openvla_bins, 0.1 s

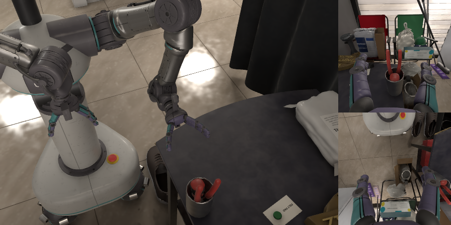R -216 31 706, 1 66 75, 93 -29 24, 83, tips 0 -50 96, 8 49 97, -8 49 97. L 45 65 743, 37 72 -59, -93 34 -16, 83, tips 0 50 96, 8 -49 97, -8 -49 97. Camera 1297, -1 -66 -75

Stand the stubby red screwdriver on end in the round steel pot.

done
